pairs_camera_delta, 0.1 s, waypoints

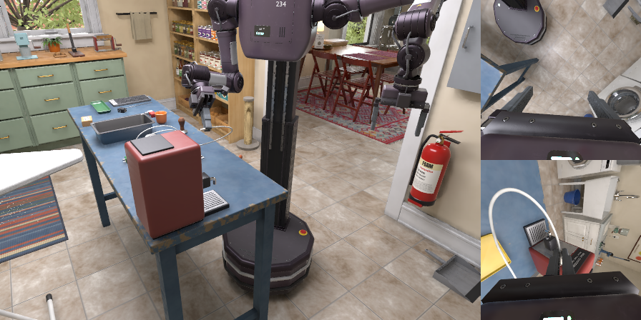R -106 -108 1030, 19 90 -38, 37 -43 -82, 5. L 456 -93 941, -1 88 47, 93 18 -32, 110. Base. Camera 612, 1 -89 -46

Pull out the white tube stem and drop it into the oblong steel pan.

R: position x=-21 y=-15 z=+13 rotation rx=-0.6 ry=+0.2 rz=-1.2 grip=-5 | L: position x=-1 y=-1 z=+0 rotation rx=-0.1 ry=+0.0 rz=-0.1 | base forward=+0 left=+0 turn_left=+0.0
